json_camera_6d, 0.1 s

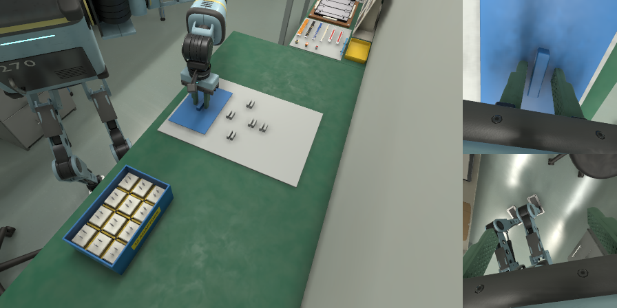R -762 -104 552, -5 59 81, -98 12 -15, 110. L -103 -175 932, -5 58 81, -91 -36 20, 30. Base. Camera 682, 5 -59 -81
{"right": {"position": [-0.762, -0.104, 0.552], "rotation": [0.180, 0.800, -0.572, -0.982, 0.117, -0.146], "gripper": 0.110}, "left": {"position": [-0.103, -0.175, 0.932], "rotation": [-0.410, 0.728, -0.550, -0.911, -0.360, 0.203], "gripper": 0.030}, "base": [0.000, 0.000, 0.000]}

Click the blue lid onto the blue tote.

{"right": {"position": [-0.762, -0.104, 0.552], "rotation": [0.180, 0.800, -0.572, -0.982, 0.117, -0.146], "gripper": 0.110}, "left": {"position": [-0.103, -0.176, 0.931], "rotation": [-0.410, 0.728, -0.550, -0.911, -0.359, 0.203], "gripper": 0.000}, "base": [0.000, 0.000, 0.000]}
